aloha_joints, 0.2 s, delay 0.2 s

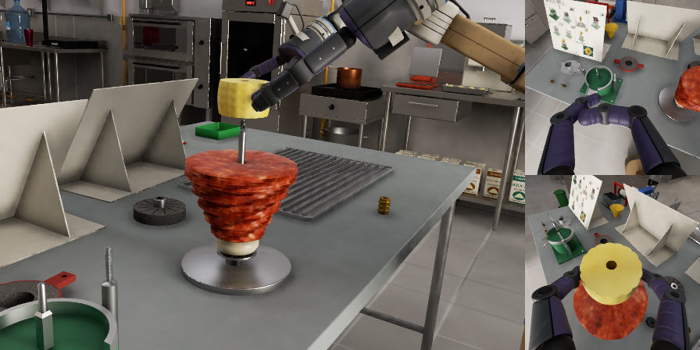R joints 117 13 -96 71 -51 -7 -145, 633 -42 1160, 72 39 -58, 47 -88 -1, 79, tips 0 -50 146, 0 45 146. L joints 133 43 -99 90 -73 -3 -136, 575 317 1202, 75 -6 -66, -7 -100 1, 0, tips 0 -29 105, 0 -25 146. Torso joints 468. Base. Camera 547 827 1267, 6 -96 -27, -100 -8 6
[2.319, 0.756, -1.736, 1.569, -1.267, -0.059, -2.382, 0.00, 0.000, -0.029, 0.105, 0.000, -0.025, 0.146, 2.046, 0.227, -1.676, 1.245, -0.893, -0.115, -2.531, 0.62, 0.000, -0.050, 0.146, 0.000, 0.045, 0.146, 0.468, 0.000, 0.000, 0.000]

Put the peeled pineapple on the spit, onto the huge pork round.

[2.319, 0.756, -1.736, 1.570, -1.267, -0.059, -2.382, 0.00, 0.000, -0.029, 0.104, 0.000, -0.025, 0.146, 1.995, 0.251, -1.691, 1.305, -0.853, -0.173, -2.526, 0.51, 0.000, -0.015, 0.140, 0.000, -0.002, 0.133, 0.468, 0.000, 0.000, 0.000]
